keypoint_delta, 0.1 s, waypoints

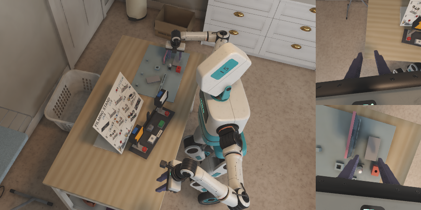R 150 1686 1554, 4 98 17, 98 0 -19, 62. L 29 1399 500, -43 90 4, 11 1 99, 39. Base. Camera 1780, 1 83 56, 100 -2 0

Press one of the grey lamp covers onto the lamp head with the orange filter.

R517511518498501498499501504 L501500500500499501500499501 B499500500
